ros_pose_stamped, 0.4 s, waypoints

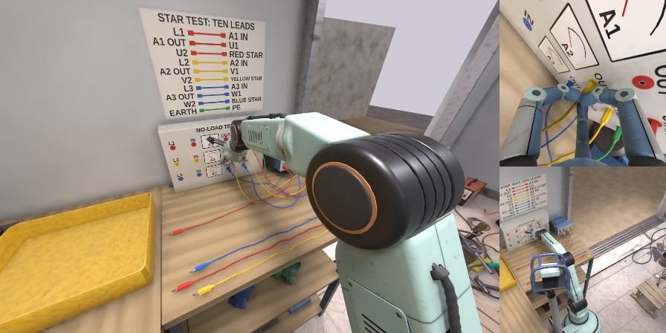R 705 -4 984, 74 0 -67, 34 -86 37, 2, tips 0 -11 133, 3 2 127, -10 5 133. Base. Head -24 30. Camera 98 173 1307, 79 -35 -51, -41 -91 0
pose: {position: {x: 0.7050, y: -0.0035, z: 0.9839}, orientation: {x: 0.882, y: 0.238, z: 0.392, w: 0.105}}
gripper: {position: 0.0019}
thumb: {thumb_x: 0.0000, thumb_y: -0.0111, thumb_z: 0.1327}
index: {index_x: 0.0033, index_y: 0.0021, index_z: 0.1274}
middle: {middle_x: -0.0105, middle_y: 0.0055, middle_z: 0.1330}
base: {forward: 0.0000, left: 0.0000, turn_left: 0.000}
head: {pan: -0.420, tilt: 0.532}

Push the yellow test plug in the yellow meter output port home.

pose: {position: {x: 0.7169, y: -0.0035, z: 0.9835}, orientation: {x: 0.881, y: 0.238, z: 0.394, w: 0.106}}
gripper: {position: 0.0000}
thumb: {thumb_x: 0.0000, thumb_y: -0.0013, thumb_z: 0.1252}
index: {index_x: -0.0030, index_y: -0.0012, index_z: 0.1236}
middle: {middle_x: 0.0033, middle_y: -0.0020, middle_z: 0.1227}
base: {forward: 0.0001, left: 0.0000, turn_left: 0.000}
head: {pan: -0.419, tilt: 0.532}
